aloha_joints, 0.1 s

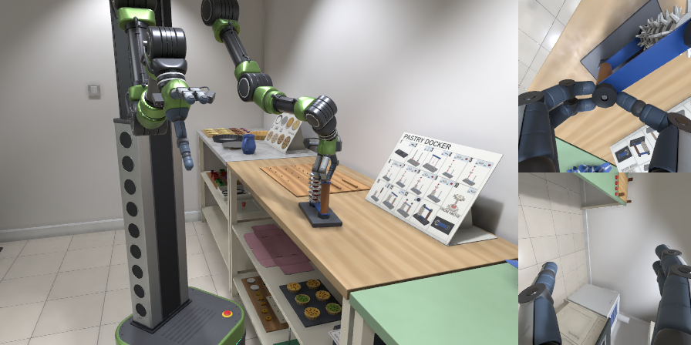R joints 35 9 121 0 -106 -1, 533 -537 375, 74 -50 -45, 38 -25 89, 126, tips 0 -75 146, 12 74 147, -12 74 147. L joints -26 35 51 -37 -99 -73, 618 27 149, -1 -1 -100, 13 99 -1, 23, tips 0 22 130, 12 -19 131, -12 -17 131. Torso joints 824. Base. Camera 966 -1069 482, -46 85 -26, 88 48 1
[-0.459, 0.617, 0.897, -0.651, -1.735, -1.276, 0.18, 0.000, 0.022, 0.130, 0.012, -0.019, 0.131, -0.012, -0.017, 0.131, 0.615, 0.152, 2.112, 0.005, -1.858, -0.013, 1.00, 0.000, -0.075, 0.146, 0.012, 0.074, 0.147, -0.012, 0.074, 0.147, 0.824, 0.000, 0.000, 0.000]

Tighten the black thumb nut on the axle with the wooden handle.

[-0.462, 0.448, 1.173, -0.666, -1.405, -1.850, 0.05, 0.000, 0.015, 0.127, 0.012, -0.015, 0.129, -0.012, -0.015, 0.129, 0.614, 0.152, 2.111, 0.004, -1.858, -0.012, 1.00, 0.000, -0.075, 0.146, 0.012, 0.074, 0.147, -0.012, 0.074, 0.147, 0.824, 0.000, 0.000, 0.000]
